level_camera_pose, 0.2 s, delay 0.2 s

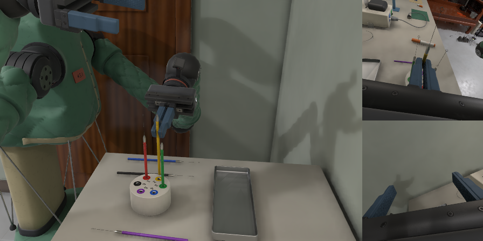R -90 72 556, 97 15 -21, -23 16 -96, 110. L -48 322 629, -26 38 -89, -96 0 28, 5. Camera 493, 0 43 90, 100 0 0
R478518389597515479477516404110 L488581407474538411404500528005

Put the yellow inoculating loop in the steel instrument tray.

R477518389597515479477516404110 L488580407474538411404500528000
